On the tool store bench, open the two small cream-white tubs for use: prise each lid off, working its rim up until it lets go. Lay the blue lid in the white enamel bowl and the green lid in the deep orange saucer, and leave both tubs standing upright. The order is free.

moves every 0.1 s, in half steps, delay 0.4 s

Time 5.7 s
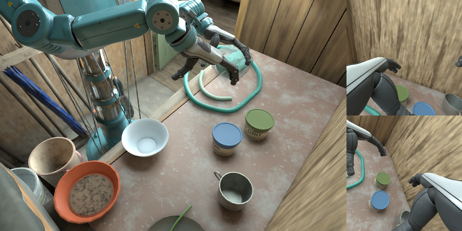C549 R520603370500600503600501497096t515469611i521624612m504625613e425567371 L542616404505562422400509501096t515526615i521380615m504380617e479609502

L501500487488490504500e494500487
L502500494494496501500e499500494
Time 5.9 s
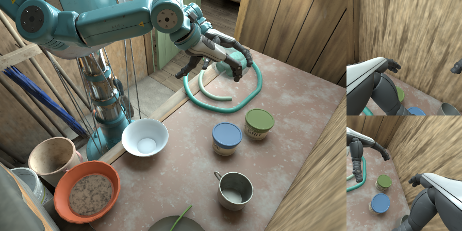C549 R522602372500600504600500500096t515469611i521624612m504625613e427565372 L543615400509553416400505493096t515526615i521380615m504380617e478609500

hold
R500500500
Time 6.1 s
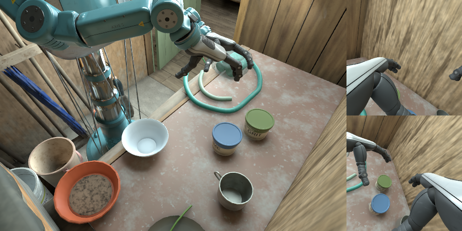C549 R522602371500600504600500500096t515469611i521624612m504625613e427565372 L544615397513546412401502486096t515526615i521380615m504380617e475610497

hold
R502502501 L500502500
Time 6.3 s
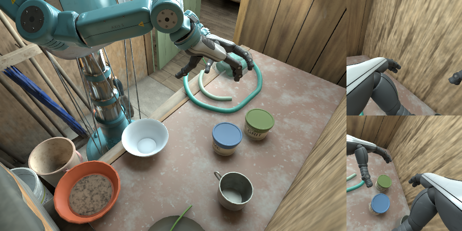C549 R522602371500600504600500500096t515469611i521624612m504625613e427565372 L544614396515543411401500483096t515526615i521380615m504380617e475610496

R502512501e502514504 L500512500e515508510
R500524500e502530504 L500524500e525518516
R500536500e502544504 L502534501e530530517
R501542498e503550502 L500542500e526536515
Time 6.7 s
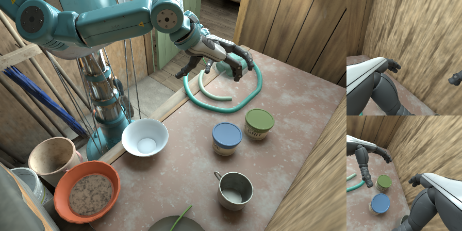C549 R522602371500600504600500500096t515469611i521624612m504625613e427565372 L544614396516542411401500483096t515526615i521380615m504380617e475610495

R500552500e502556504 L500552500e519540512
R500552500e502556504 L500554500e508542505
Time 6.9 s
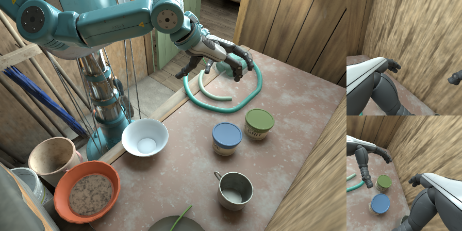C549 R522603372500600504600500500096t515469611i521624612m504625613e427566373 L544615396516542411401500483096t515526615i521380615m504380617e476610496

R500548500e502552501 L500548500e502544501
R501542498e503548499 L500542500e500544500
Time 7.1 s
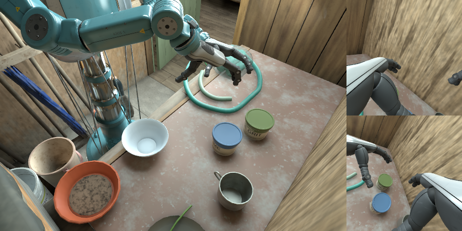C549 R522607371500600504600500500096t515469611i521624612m504625613e428571373 L544619396516542411401500483096t515526615i521380615m504380617e479613498

R500540500e502546497 L500538500e503542499
R500540500e502548497 L500540500e503542499
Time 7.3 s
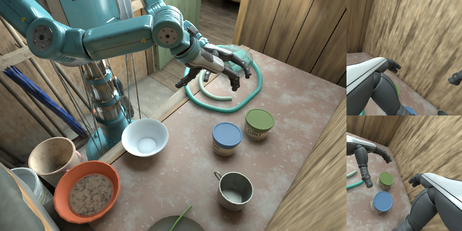C549 R522612371500600504600500500096t515469611i521624612m504625613e428577373 L544624396516542411401500483096t515526615i521380615m504380617e481617499

R498540499e502548497 L500540500e503544499
R500542500e504550498 L500542500e501544498
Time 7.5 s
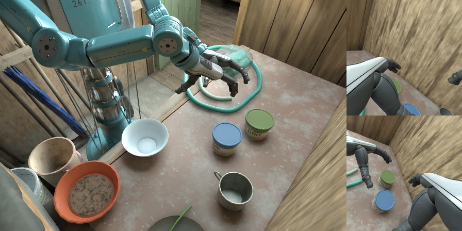C549 R522618372500600504600500500096t515469611i521624612m504625613e428583373 L544630396516542411401500483096t515526615i521380615m504380617e481622499

R500542500e504548498 L502542501e503544499
R500540500e503548495 L502540501e503544499
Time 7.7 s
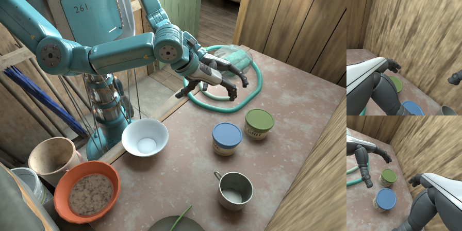C549 R522622372500600504600500500096t515469611i521624612m504625613e428588373 L544634396515542411401500483096t515526615i521380615m504380617e481626499

R500540500e503548495 L500540500e503544499
R500542500e504550498 L500542500e503544499
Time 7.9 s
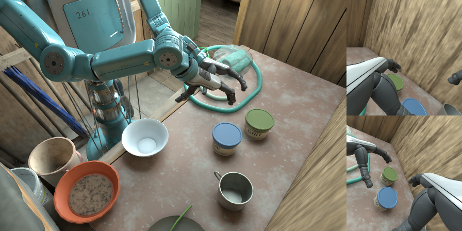C549 R522626371500600504600500500096t515469611i521624612m504625613e428593373 L544638396515542411401500483096t515526615i521380615m504380617e481631499

R500542500502500501500e504550498 L500542500e501544498
R500540500e503550495 L500540500e503544499
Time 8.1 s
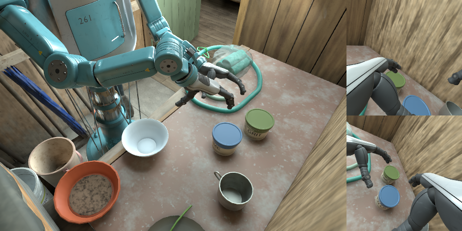C549 R522631371500600504600500500096t515469611i521624612m504625613e428598373 L544643396515542411401500483096t515526615i521380615m504380617e481636499

R500540500e503550495 L498540499e503544499
R500540500e503550495 L500540500e503544499
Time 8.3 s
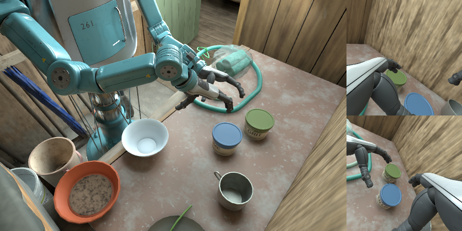C549 R522635371500600504600500500096t515469611i521624612m504625613e429604372 L544647396516542411401500483096t515526615i521380615m504380617e481640499

R500540500e503550495 L500540500e501544498
R500540500e503552495 L500540500e501544498
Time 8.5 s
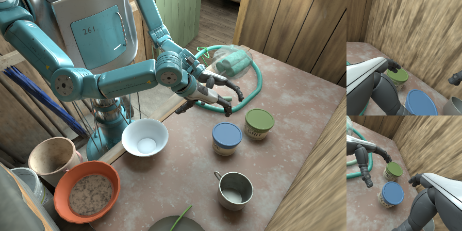C549 R522640371500600504600500500096t515469611i521624612m504625613e429609372 L544652396516542411401500483096t515526615i521380615m504380617e482645499

R500534500e503552495 L500536500e503544499
R500526500e506548494 L500526500e507544500
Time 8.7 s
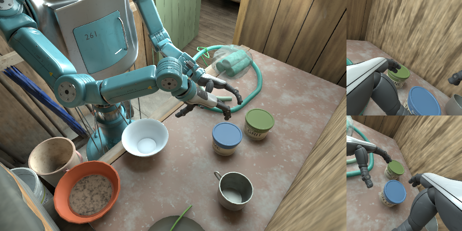C549 R522644371500600504600500500096t515469611i521624612m504625613e429615371 L544656396516542411401500483096t515526615i521380615m504380617e482650499

R500514500498500499500e505532496 L500514500e507528500
L500504500
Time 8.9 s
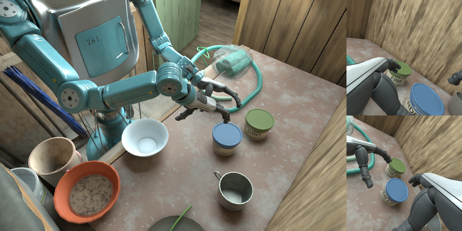C549 R522648371500600504600500500096t515469611i521624612m504625613e429620371 L544660396516542411401500483096t515526615i521380615m504380617e482654499

R499498502
hold
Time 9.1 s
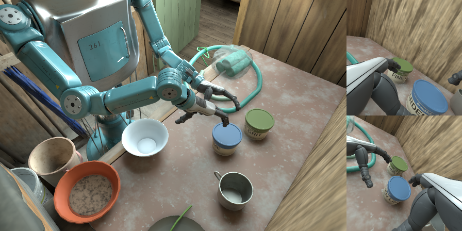C549 R522652371500600504600500500096t515469611i521624612m504625613e430625370 L544664396515542411401500483096t515526615i521380615m504380617e482659499

hold
hold
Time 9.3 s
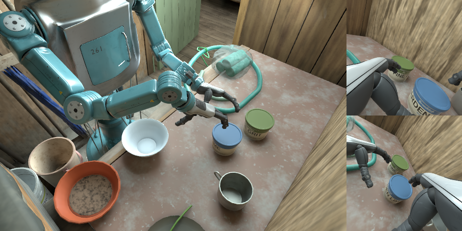C549 R522654371500600504600500500096t515469611i521624612m504625613e430630369 L544666396515543411401500483096t515526615i521380615m504380617e483663499

R525504497 L501512477t500497502i500504503m500504503e503498481
R551508495e539460513 L504526453t500495503i500505503m500505503e519492463
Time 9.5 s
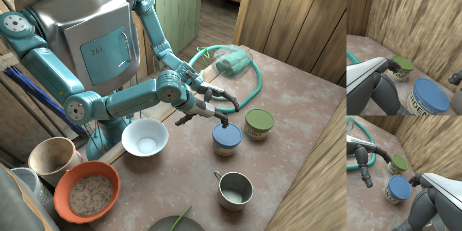C549 R522653371500600503600500500096t515469611i521624612m504625613e430629369 L544666396516542411401500483096t515526615i521380615m504380617e483663499

R565512494e548442514 L510538433i500505504m500505504e536484452
R562510492e548434514 L513544428i500505503m500505503e542480446
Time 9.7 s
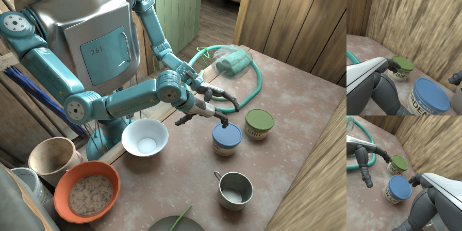C549 R522654371500600504600500500096t515469611i521624612m504625613e430629370 L544666396516542411401500483096t515526615i521380615m504380617e483662500

R549506494e540440516 L512542434i500505503m500505503e526482441
R534504496e530454517 L510534444t500499501i500506503m500506503e507486445
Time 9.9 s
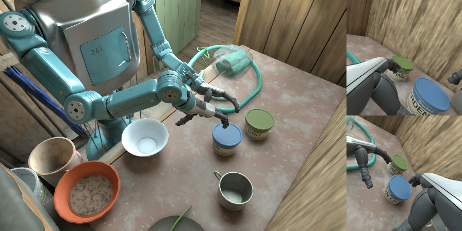C549 R524654371500600504600500500096t515469611i521624612m504625613e432628370 L544667394516542411401500483096t515526615i521380616m504380617e483662498

R518502497 L507524459t500498502i500504503m500505503e498490456
L504518472t500497502i500504503m500505503e497494467
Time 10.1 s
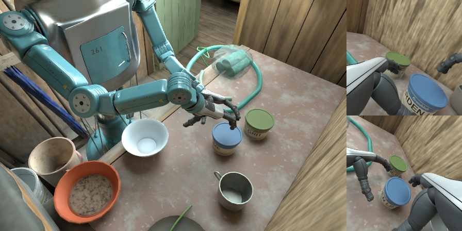C549 R531655371500600504600500500096t515469611i521624612m504625613e437622372 L545671387516542411401500483096t515522617i521384618m504384620e487661493

L501512487t500497502i500506503m500505502
Lt500494504i500507503m500505501
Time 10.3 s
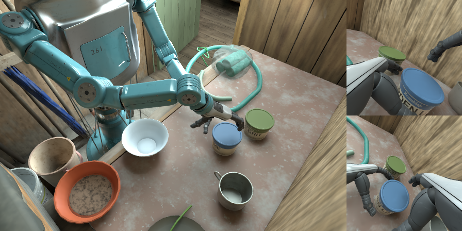C549 R536656370499600504600501500096t515469611i521624612m504625613e442615374 L546675380516542411401500483096t515521618i521387620m504387622e490659487

Li500502501m500505500
Lt500494503m500504500
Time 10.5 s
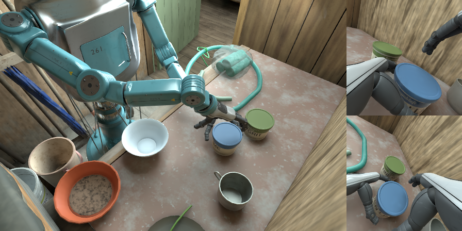C549 R539656370500600504600500500096t515469611i521624612m504625613e444612375 L547678375515542411401500483096t515520619i521390622m504391624e490658482

Lt500495502m500505500
Lt501500500m500505500
